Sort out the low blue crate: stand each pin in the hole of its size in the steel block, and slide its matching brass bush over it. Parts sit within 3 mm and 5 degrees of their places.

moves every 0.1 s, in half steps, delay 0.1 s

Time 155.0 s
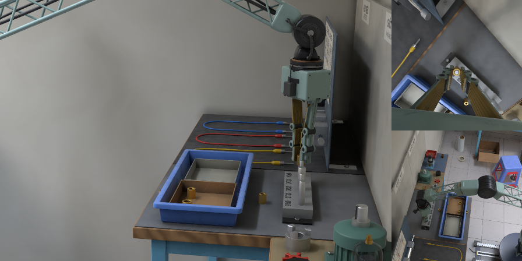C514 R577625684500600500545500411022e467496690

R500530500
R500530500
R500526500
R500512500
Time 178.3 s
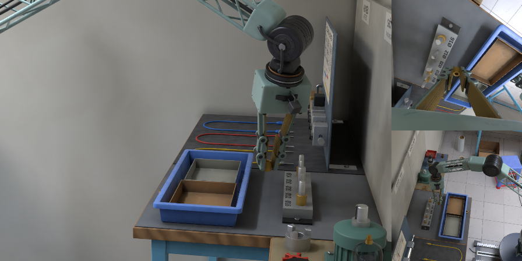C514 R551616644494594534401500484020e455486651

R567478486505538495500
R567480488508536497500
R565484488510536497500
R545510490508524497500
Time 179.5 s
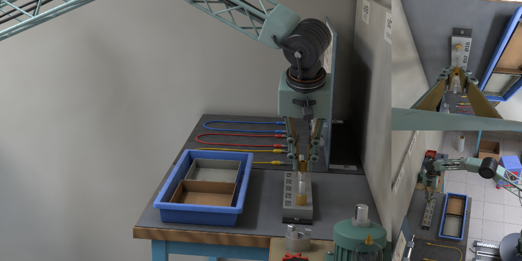C514 R571616640509591540402500521020e459499646

R498506500
R498514500
R500518500
R500520500
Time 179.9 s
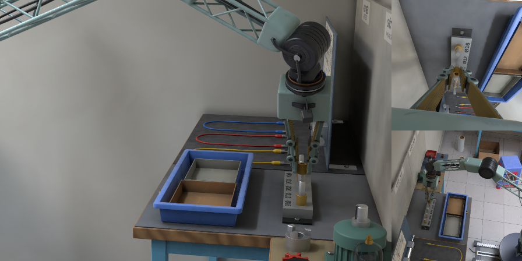C514 R570618640509591540402500521020e459499646

R500524500
R500528500
R500530500
R500530500
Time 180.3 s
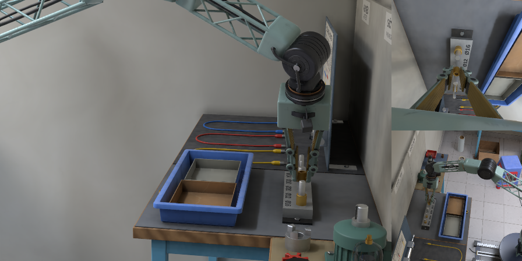C514 R570624640509591540402500521020e460502645

R500532500
R500530500
R500528500
R500524500
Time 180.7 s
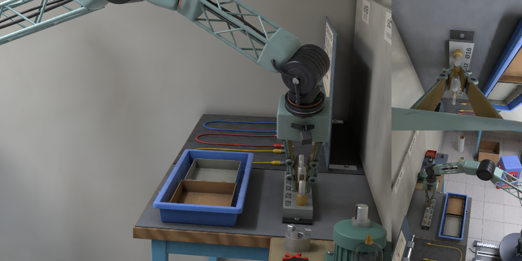C514 R570630640509591540402500521020e462506645

R500514500
R500504500
hold
hold
R500502500500500500510
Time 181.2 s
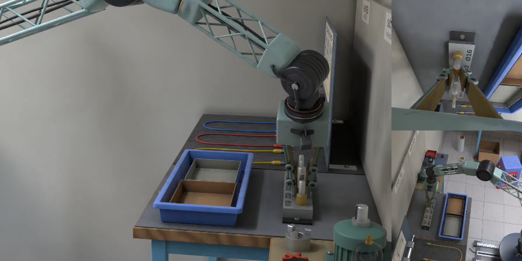C514 R570633640509591540402500521020e462507645

R500502500500500500508
hold
hold
hold
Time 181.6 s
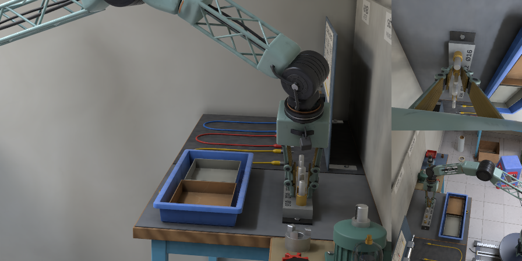C514 R570633640509591540402500521028e462507645

hold
R500470500
R498438500498498498500
R484422502491492493500
R468430506483486490500
